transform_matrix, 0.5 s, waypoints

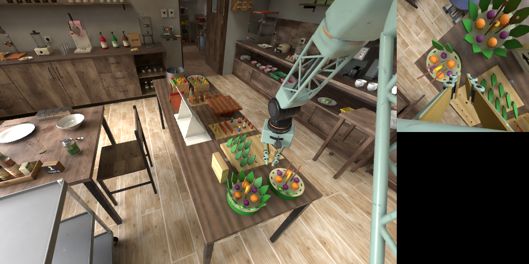R 713 284 134, 14 -9 -99, -18 98 -12, 17. Base. Camera 48 260 788, 62 45 -64, 59 -80 0
matrix: -0.973 -0.184 0.141 0.713 -0.198 0.976 -0.094 0.284 -0.120 -0.119 -0.986 0.134; gripper: 0.017
base: 0.000 0.000 0.000

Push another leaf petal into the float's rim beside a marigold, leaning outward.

matrix: -0.879 0.476 -0.016 0.764 0.476 0.879 0.019 0.320 0.023 0.009 -1.000 0.132
